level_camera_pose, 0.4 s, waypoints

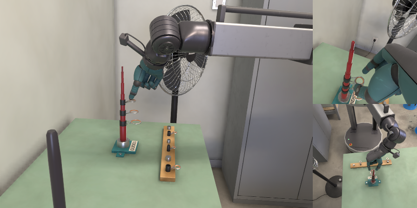R -59 219 732, -40 92 4, 12 0 99, 7, tips 17 30 122, 15 71 123, 7 33 74, -8 28 68, -17 30 60. Camera 404, 1 32 95, 100 -3 0
R485555433460592504512500599007t500500500i500500500m500500500r500500500l500500500

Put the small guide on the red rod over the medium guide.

R507570412454589503508501600009t499498500i500497500m500503511r499503509l499502510
